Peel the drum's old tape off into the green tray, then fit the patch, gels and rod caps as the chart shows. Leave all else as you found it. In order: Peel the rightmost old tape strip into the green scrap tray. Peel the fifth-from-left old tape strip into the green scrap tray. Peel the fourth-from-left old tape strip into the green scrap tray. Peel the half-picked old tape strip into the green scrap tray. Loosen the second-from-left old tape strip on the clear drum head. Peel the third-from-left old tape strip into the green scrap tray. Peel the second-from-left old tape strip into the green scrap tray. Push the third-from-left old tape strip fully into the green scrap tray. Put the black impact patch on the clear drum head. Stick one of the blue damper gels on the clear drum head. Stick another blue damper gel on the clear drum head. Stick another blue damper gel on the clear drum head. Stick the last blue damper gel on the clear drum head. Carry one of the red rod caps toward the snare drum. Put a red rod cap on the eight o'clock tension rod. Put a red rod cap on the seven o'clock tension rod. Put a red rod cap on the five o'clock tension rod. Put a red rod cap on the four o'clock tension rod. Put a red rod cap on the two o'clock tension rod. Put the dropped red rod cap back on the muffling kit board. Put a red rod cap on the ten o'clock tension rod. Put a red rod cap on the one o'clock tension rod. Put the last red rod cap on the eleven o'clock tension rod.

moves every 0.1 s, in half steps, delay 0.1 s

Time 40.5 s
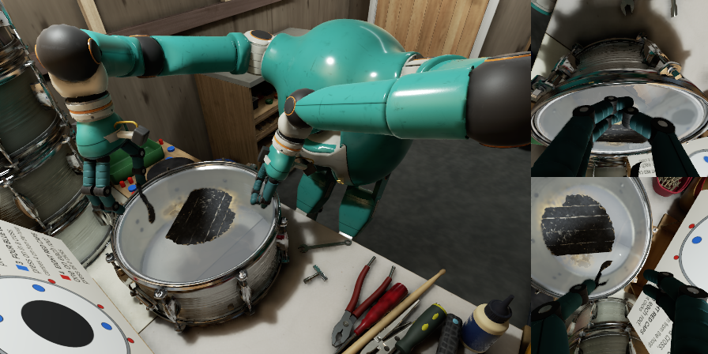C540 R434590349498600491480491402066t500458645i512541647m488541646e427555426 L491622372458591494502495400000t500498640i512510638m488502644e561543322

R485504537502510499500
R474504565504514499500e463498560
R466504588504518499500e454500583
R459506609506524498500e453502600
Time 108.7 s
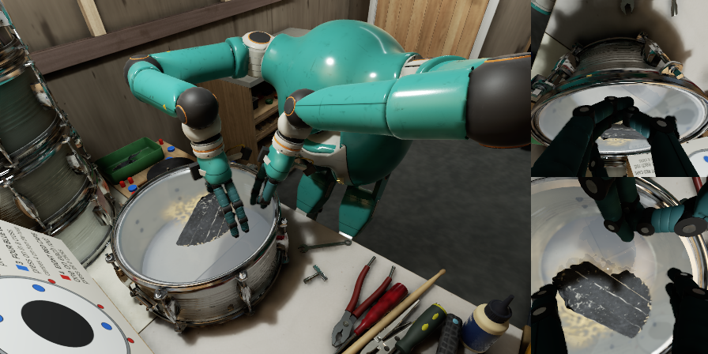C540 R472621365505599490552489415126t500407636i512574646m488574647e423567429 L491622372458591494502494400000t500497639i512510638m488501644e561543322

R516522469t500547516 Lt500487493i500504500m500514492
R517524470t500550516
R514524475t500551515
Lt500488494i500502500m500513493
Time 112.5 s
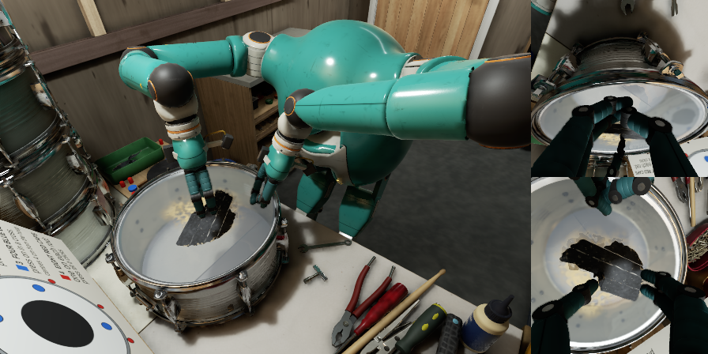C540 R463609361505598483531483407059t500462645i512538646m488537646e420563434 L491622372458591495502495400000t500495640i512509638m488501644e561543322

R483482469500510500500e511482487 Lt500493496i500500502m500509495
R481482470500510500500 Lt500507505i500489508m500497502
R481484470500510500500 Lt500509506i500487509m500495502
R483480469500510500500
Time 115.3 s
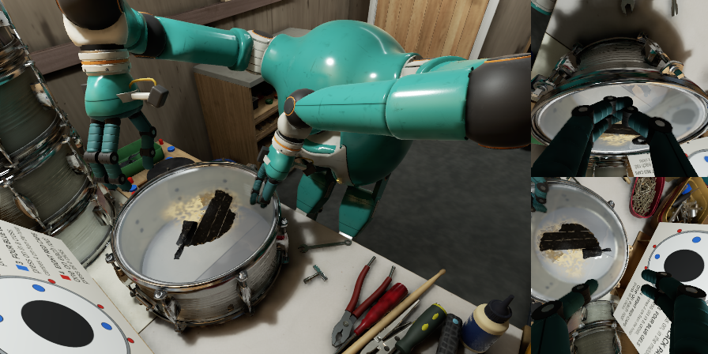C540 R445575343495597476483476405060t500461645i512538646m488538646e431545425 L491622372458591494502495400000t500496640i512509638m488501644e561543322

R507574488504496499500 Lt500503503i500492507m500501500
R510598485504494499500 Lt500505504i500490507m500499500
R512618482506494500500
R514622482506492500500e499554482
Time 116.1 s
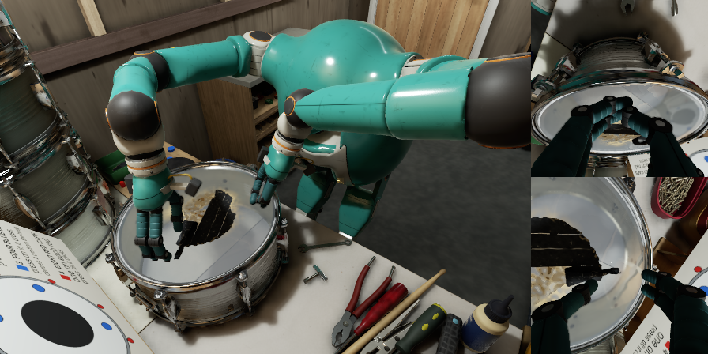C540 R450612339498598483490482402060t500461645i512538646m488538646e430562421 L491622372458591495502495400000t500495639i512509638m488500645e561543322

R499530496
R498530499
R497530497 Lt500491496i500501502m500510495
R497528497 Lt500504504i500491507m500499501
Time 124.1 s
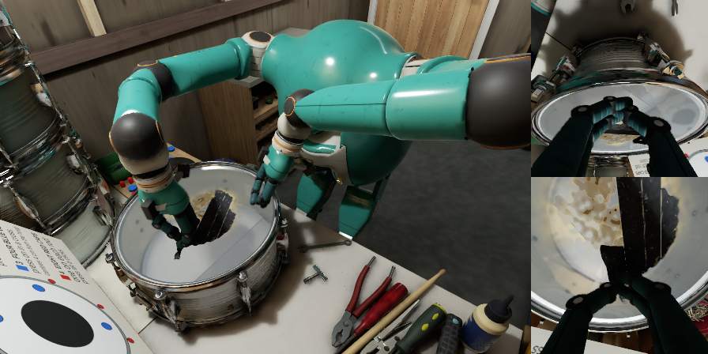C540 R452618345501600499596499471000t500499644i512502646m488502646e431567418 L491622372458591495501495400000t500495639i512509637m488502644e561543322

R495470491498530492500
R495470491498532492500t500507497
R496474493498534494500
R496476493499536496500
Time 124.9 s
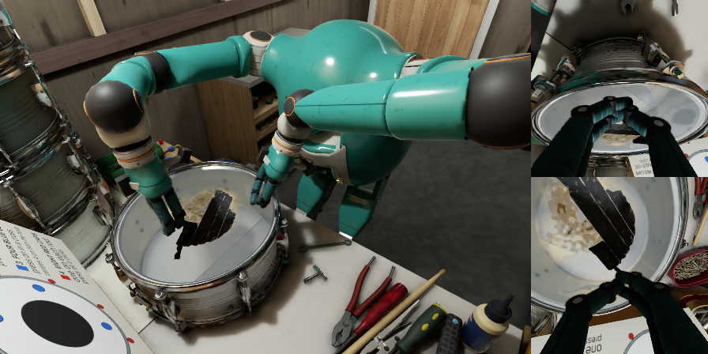C540 R451606343506600493570490429000t500498644i512503647m488503647e431562420 L491622372458591495501495400000t500495639i512509637m488502644e561543322

R496478499497534497500m500501500
R494478502497534497500t500497501
R494478502499534498500
R494480502499534498500i500501500m500501500
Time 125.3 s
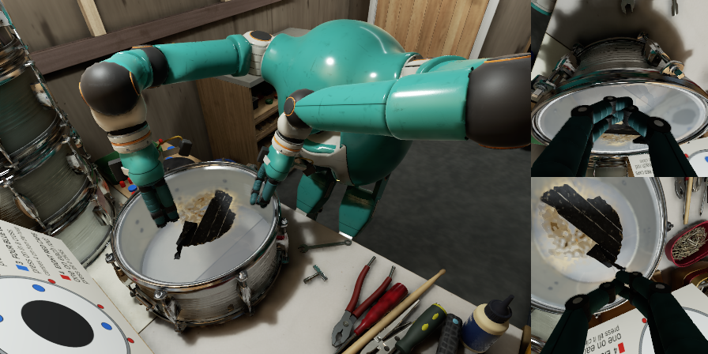C540 R450600344506599488548487414000t500498644i512503646m488503646e429559422 L491622372458591495501495400000t500495639i512509637m488502643e561543322

R495480504498534499500t500497501
R493478504498536499500
R491478507498536499500t500497500
R490480509500534500500e494480516
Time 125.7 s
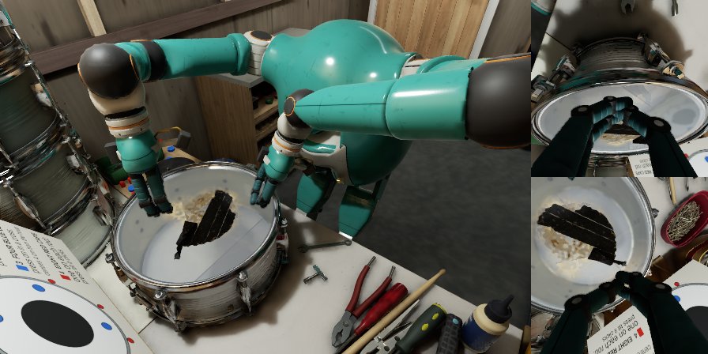C540 R449595345503599485523485404000t500498644i512503646m488503646e428557424 L491622372458591495501495400000t500495639i512509637m488502643e561543322

R490480509500534500500t500498500
R489480507499534498500i500501500m500501500
R490482509499532498500
R492484508498530501500
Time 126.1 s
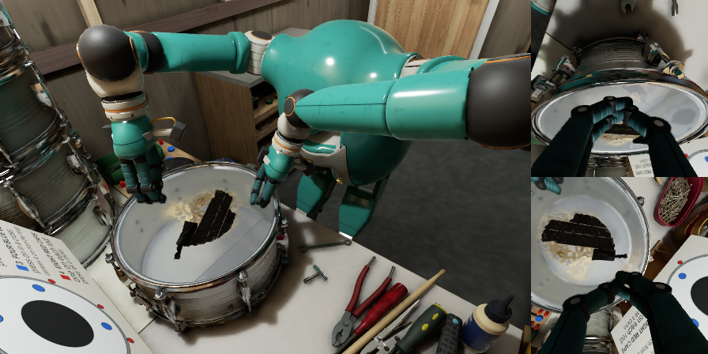C540 R447590347500599483498483401000t500497643i512503646m488503646e427553427 L491622372458591495501495400000t500495639i512509637m488502643e561543322

R493486504498524501500t500498501i500502501
R492492502500516500500m500502501
R496498499500508500500t500497501
hold
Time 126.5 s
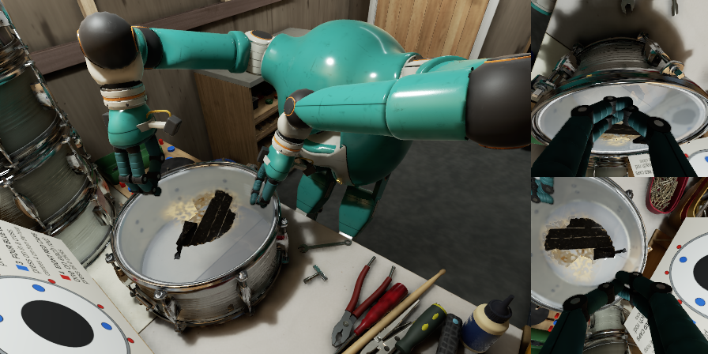C540 R446587349497598482482482403000t500497643i512503646m488503646e427551428 L491622372458591495501495400000t500495639i512509637m488502643e561543322

hold
R499514498500506500500t500497501i500503501m500503501
R501528496500512500500t500489502i500510502m500510502
R503542495498518501500t500475502i500523502m500522502
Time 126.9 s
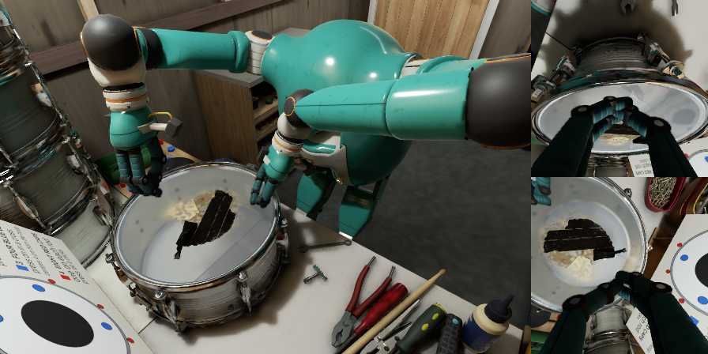C540 R446589349496598482479482404000t500497643i512503646m488503646e426551429 L491622372458591495501495400000t500495639i512509637m488502643e561543322

R505550495496520501500t500473501i500527501m500527501
R503554495496522501500t500476500i500524500m500524500
R502552493496524501500t500487500m500515499e496512501
R504554493496524501500i500507499m500507499e498514499
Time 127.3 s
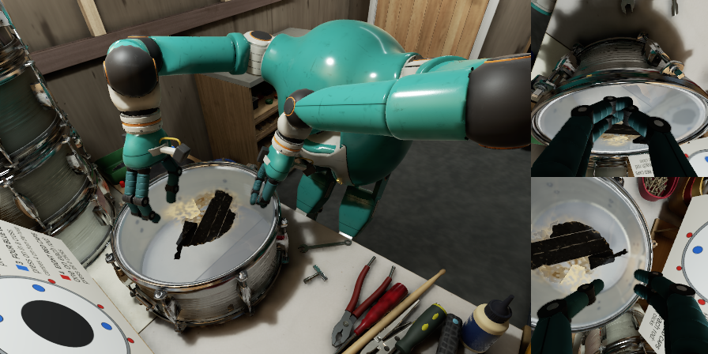C540 R447600348492598480464479409047t500467645i512531648m488531648e425556429 L491622372458591495501495400000t500495639i512509637m488502643e561543322

R505552495496522501500t500499500i500502499
R503548495498520501500m500500499
R501540496498518501500i500499500m500499500
R501532496
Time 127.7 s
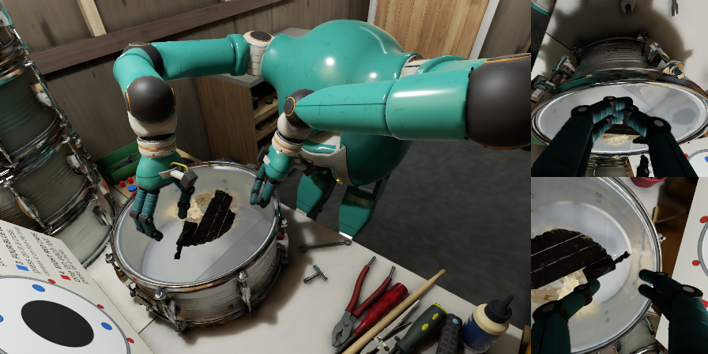C540 R448610348488597480450476417053t500464645i512535647m488534647e425559428 L491622372458591495501495400000t500495639i512509637m488502643e561543322

R499526496t500501501
R498524499500500500500i500499500
R498524499m500499500
R497522497t500501500
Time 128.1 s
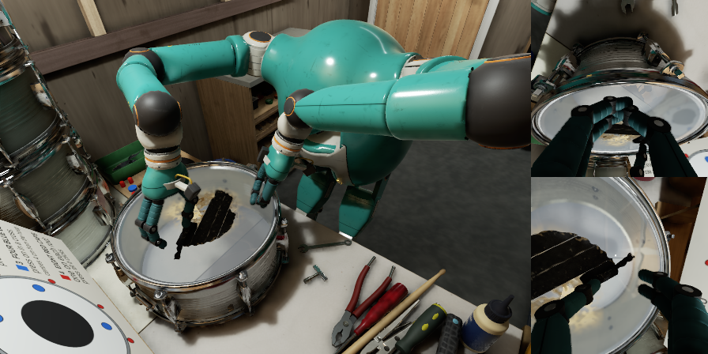C540 R448615347487597479448476418052t500465646i512534647m488534647e424562428 L491622372458591495501495400000t500495639i512509637m488502643e561543322

R499524496
R498524499
R498526499
R497526497
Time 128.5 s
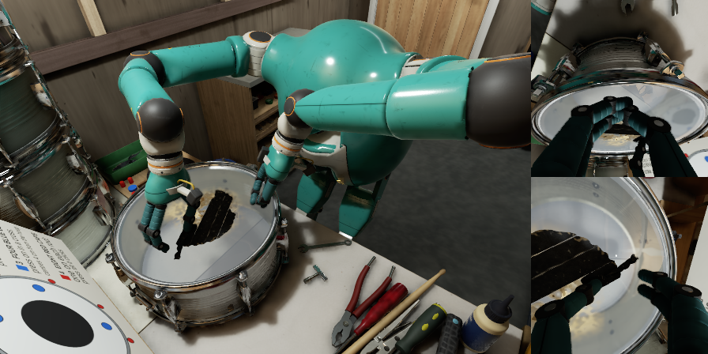C540 R449618348487597479448476418049t500467645i512534647m488533647e424564428 L491622372458591495501495400000t500495639i512509637m488502643e561543322

hold
Rt500497502
hold
R494522493t500496503
hold
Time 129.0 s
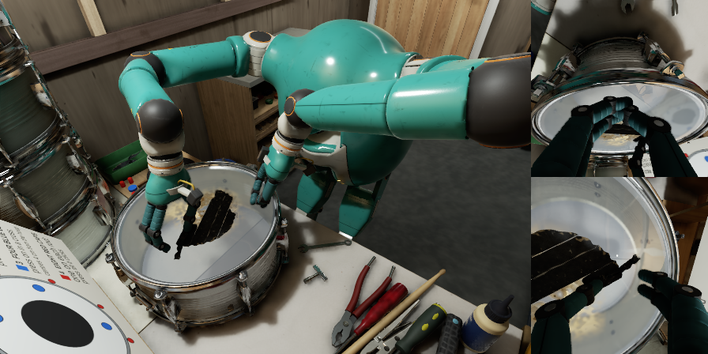C540 R449618348488597480448477418048t500468644i512534647m488533647e424565428 L491622372458591495501495400000t500495639i512509637m488502643e561543322

Rt500495503
hold
Rt500495502
R494518493t500495502
R494510493t500494502
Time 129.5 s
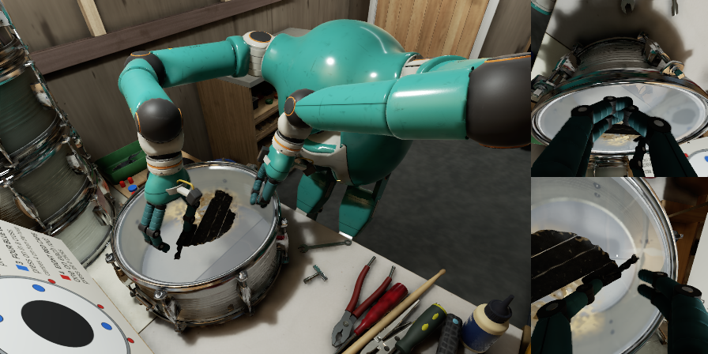C540 R449618348488597480448477418049t500468645i512534647m488533647e424564428 L491622372458591495501495400000t500495639i512509637m488502643e561543322

R493502491
R495496489
R494492487497496503500t500497500
R493488483495492504500t500500499
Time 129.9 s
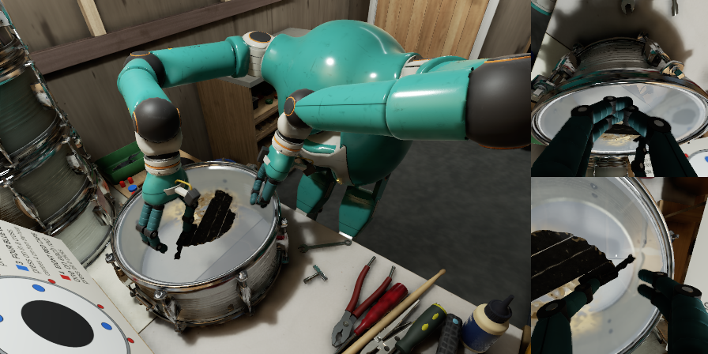C540 R448617346487597480448476418055t500462647i512534647m488533647e425564427 L491622372458591495501495400000t500495639i512509637m488502643e561543322

R491486482493492504500t500502499
R490488480495492504500t500503499
R490488480495490504500t500503499
R492488479495490504500t500503500
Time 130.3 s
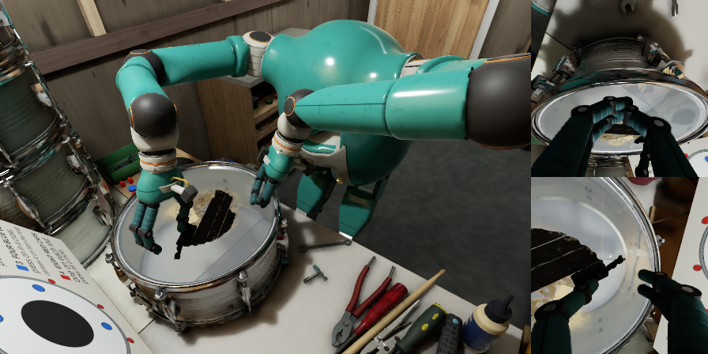C540 R446614343486596476453472416054t500462646i512534647m488533647e425563427 L491622372458591495501495400000t500495639i512509637m488502643e561543322

R490490480494490502500t500502500e502490499
R493490481494490502500
R491490482496492501500
R491492484496494501500
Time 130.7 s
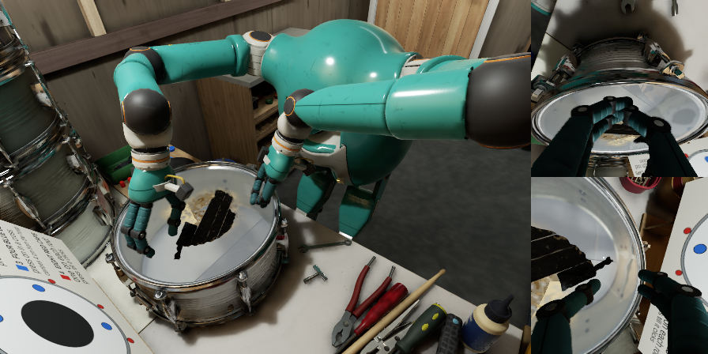C540 R445611339486595470461467414051t500465646i512534647m488533647e425561427 L491622372458591495501495400000t500495639i512509637m488502643e561543322

R495496489
R496502495500498500500
hold
R498504499500500500500
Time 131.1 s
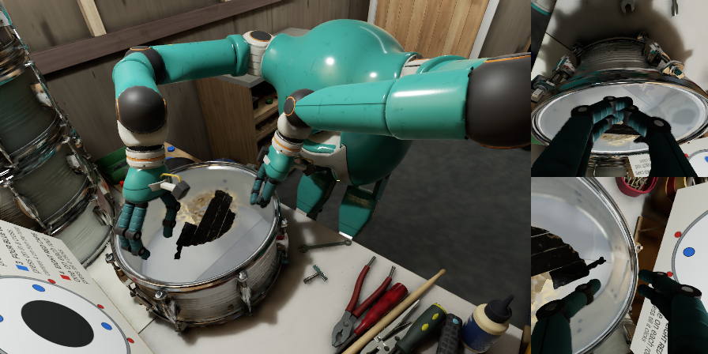C540 R444609337487594468464466413051t500465646i512534647m488533647e426561426 L491622372458591495501495400000t500495639i512509637m488502643e561543322

hold
hold
R502504501502492499500
R508506506502480499500
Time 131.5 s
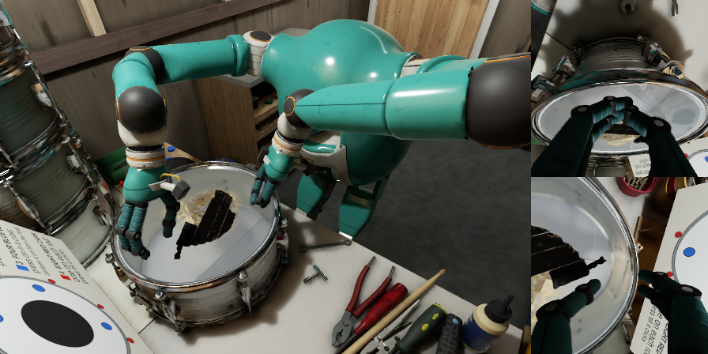C540 R444609337487594468464465413051t500465646i512534647m488533647e426561426 L491622372458591495501495400000t500495639i512509637m488502643e561543322

R516506514504468499500
R522508521504456499500
R525508524506448498500
R525510524506446500500
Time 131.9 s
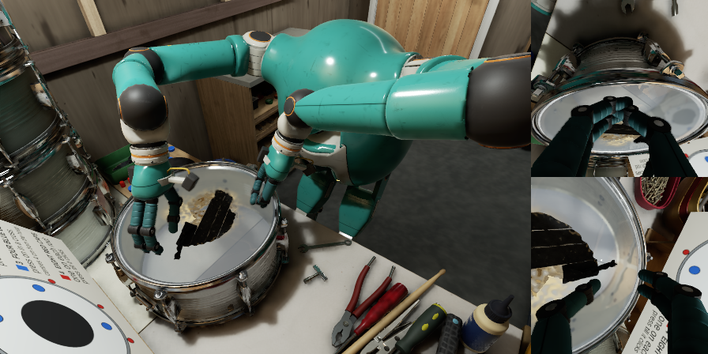C540 R448610341494595468485468407051t500465646i512534647m488533647e424562429 L491622372458591495501495400000t500495639i512509637m488502643e561543322

R522510521506452500500
R517510516504460499500e494502508
R511514509502476499500
R505520503502490499500
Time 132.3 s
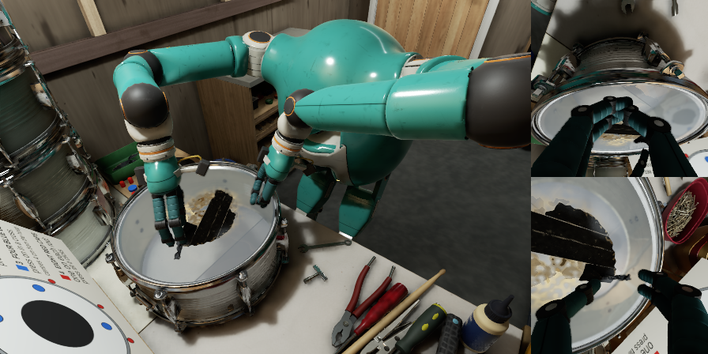C540 R453612346505596472519472406051t500465646i512534647m488533647e422564432 L491622372458591495501495400000t500495639i512509637m488502643e561543322

R499524498
R499528498
R499528498
R499526496
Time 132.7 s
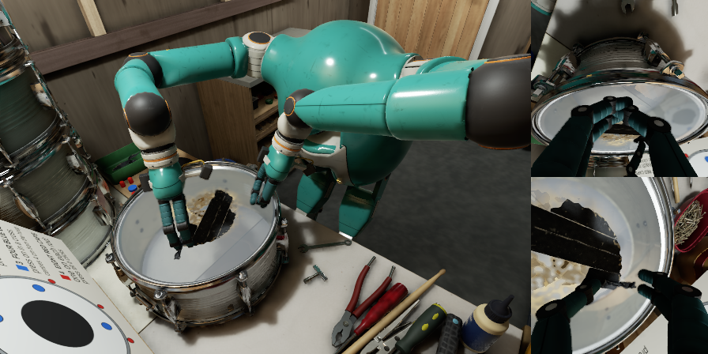C540 R454617347507596473524472407051t500465646i512534647m488533647e421567432 L491622372458591495501495400000t500495639i512509637m488502643e561543322

R497520497t500501500
hold
hold
R498518494t500499501
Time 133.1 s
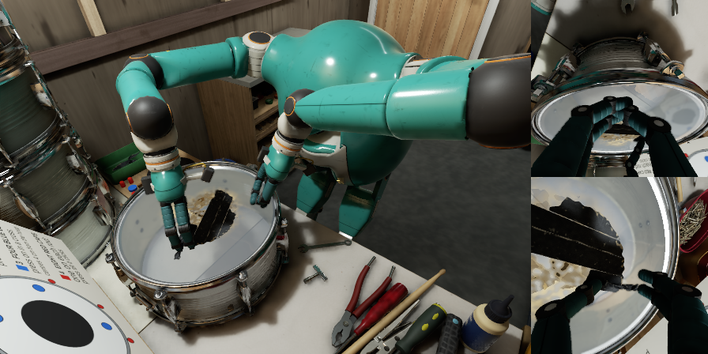C540 R454618347506596474524473407050t500467645i512534647m488533647e421567432 L491622372458591495501495400000t500495639i512509637m488502643e561543322

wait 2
Rt500498501
R492516488
R488516480
R483518478t500499501
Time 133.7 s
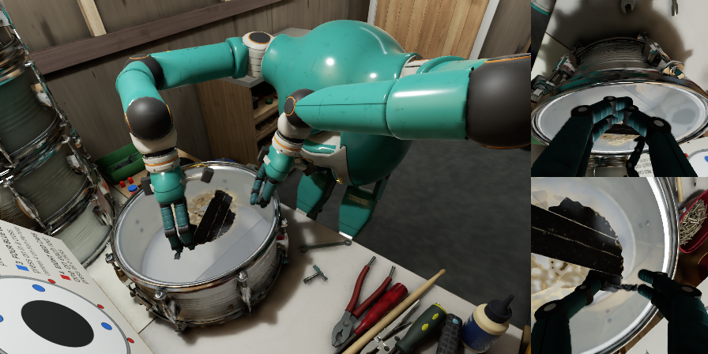C540 R454618346507596474524473407052t500465645i512534647m488533647e422567431 L491622372458591495501495400000t500495639i512509637m488502643e561543322

R479518477
R477518475t500501501
R477516475t500502501
R475518478496498501500
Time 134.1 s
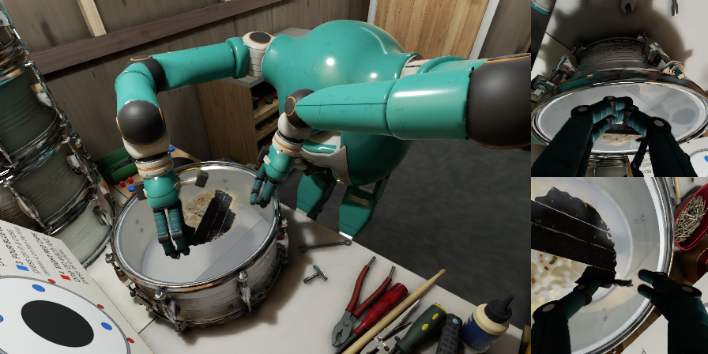C540 R452617343507597475523474406054t500462645i512534647m488533647e423567429 L491622372458590495501495400000t500495639i512509638m488502643e561544322

R471518479t500505501
R469516479t500505501
R470516481t500505501
R468516482t500505500
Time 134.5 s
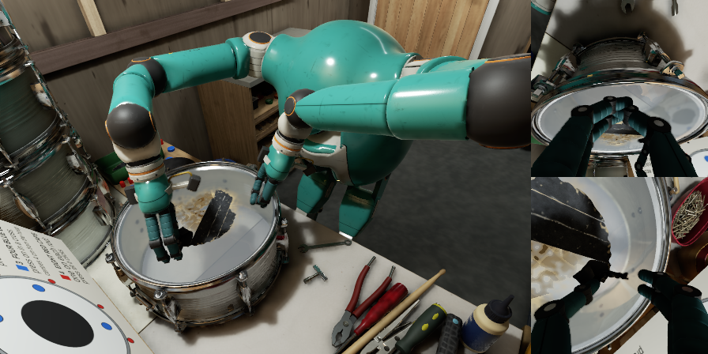C540 R449617341507597475523474406053t500463646i512534647m488533647e424568427 L491622372458590495501495400000t500495639i512509638m488502643e561544322

R466518480t500506500
R464518483
R472514487
R475514490
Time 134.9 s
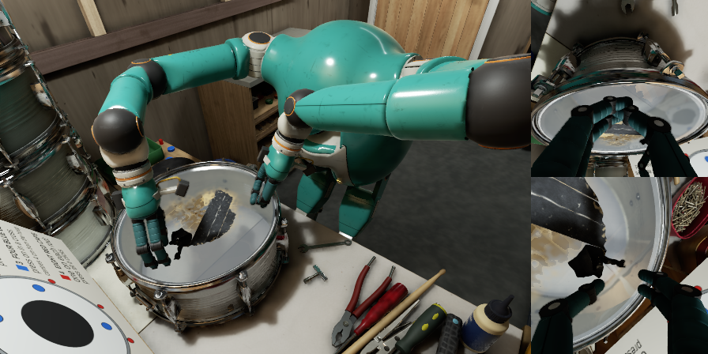C540 R444618338507596474524473407045t500471645i512534647m488533647e424568427 L491622372458591495501495400000t500495639i512509638m488502643e561543322

R475514492t500496501
R476516494t500494501
R474516495t500493501
R474518495t500491501
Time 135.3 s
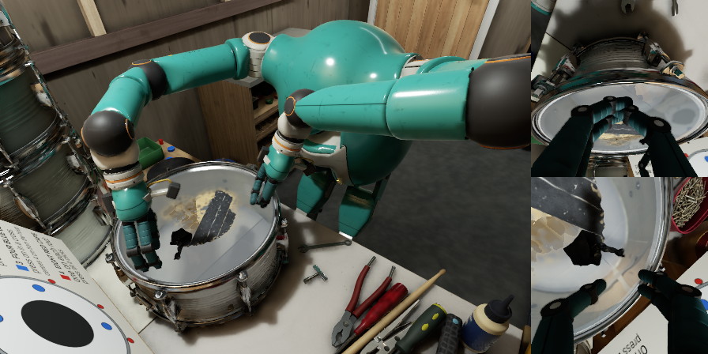C540 R440618337507596473524473407043t500473645i512534647m488533647e424569427 L491622372458591495501495400000t500495639i512509638m488502643e561543322

R474518497t500490501
R473518499t500488502
R471518500t500487502
R471520502t500487502
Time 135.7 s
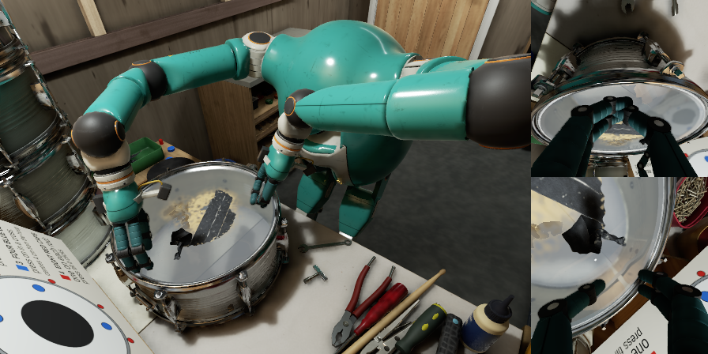C540 R436618337507596473524472407045t500472644i512534647m488533647e424569427 L491622372458591495501495400000t500495639i512509638m488502643e561543322

R471520502t500486502
R469520502t500486503
R469520502t500485503
R470520504t500485503
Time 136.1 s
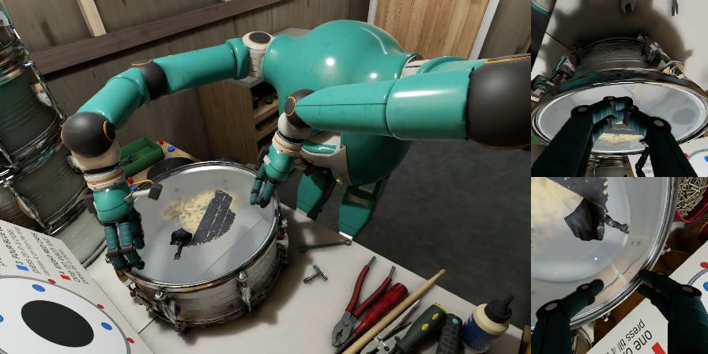C540 R431618337507596473524472407048t500469645i512534647m488533647e424569427 L491622372458590495501495400000t500495639i512509638m488502643e561543322

R472522504t500485502
R478522502t500485502
hold
Rt500485502
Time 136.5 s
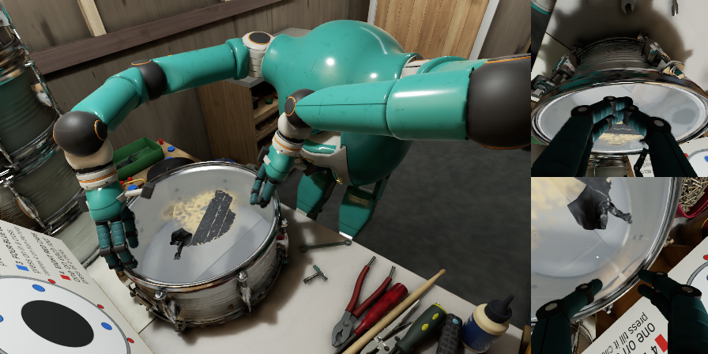C540 R429618338507596473524473407049t500467645i512534647m488533647e424569428 L491622372458590495501495400000t500495639i512509638m488502643e561543322

hold
R495502497t500484502
R494496500
R497492503499502498500t500499501i500495500m500495500
R509486510504518501500t500505499
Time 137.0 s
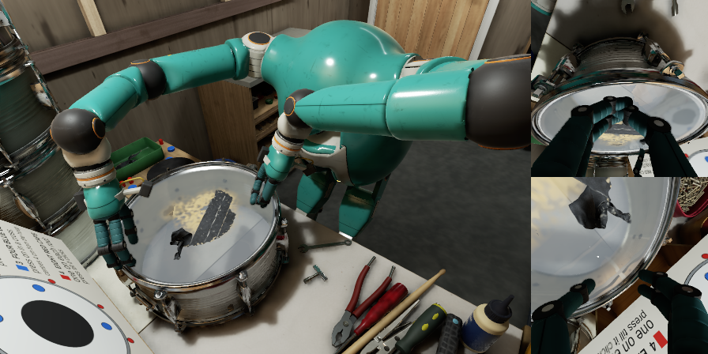C540 R428616338506596474524473407061t500455647i512534647m488533647e424569428 L491622372458591495501495400000t500495639i512509638m488502643e561543322

R527480513511534501500t500508499i500494500m500494500
R543488519515548500500t500510499i500494500m500494500
R553496525518556499500t500513499i500495500
R553502527522560498500t500502499i500498499m500498499e516480483
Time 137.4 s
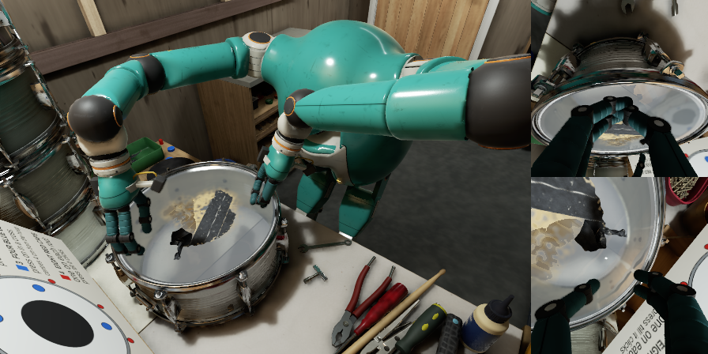C540 R435613342499598481496481402044t500466646i512527647m488526647e424565428 L491622372458591495501495400000t500495639i512509638m488502643e561543322

R553500525521560494500t500508498i500492498m500492498
R548502524517554493500t500504500i500499500m500499500
R541502520515548494500t500509498i500495499m500495499
R529502515513536494500t500517495i500489497m500489497
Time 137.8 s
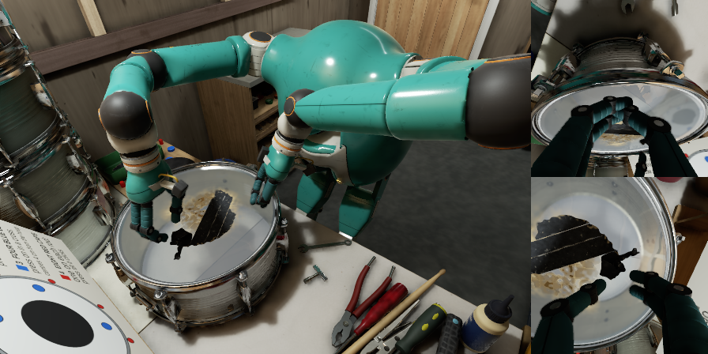C540 R447613349497600495455494411031t500474645i512522646m488522646e427562424 L491622372458591495501495400000t500495639i512509638m488502643e561543322

R519502507509524495500t500500501i500502501m500502501
R509502502503512497500
R502502499t500492503m500508502
hold
